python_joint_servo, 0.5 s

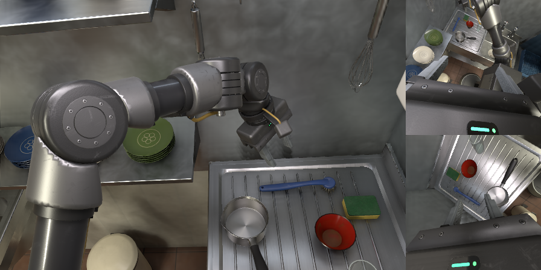R joints 133 7 132 80 15 50 111, 525 -619 1279, -9 -36 -93, -70 69 -20, 50. L joints 152 18 -74 83 -67 56 -57, 312 -23 1660, 7 -68 -73, -98 -18 7, 110. Torso joints 866. Camera 81 -525 1873, 64 10 -76, 2 -99 -11
right.servo_j([2.322, 0.119, 2.303, 1.404, 0.260, 0.875, 1.933])
right.gripper.move(0.050)
left.servo_j([2.660, 0.318, -1.284, 1.440, -1.177, 0.982, -0.988])
left.gripper.move(0.110)
torso.move(0.866)

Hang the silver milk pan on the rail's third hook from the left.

right.servo_j([2.035, 0.145, 2.279, 1.278, 0.466, 0.753, 2.010])
left.servo_j([2.660, 0.319, -1.283, 1.441, -1.177, 0.982, -0.988])
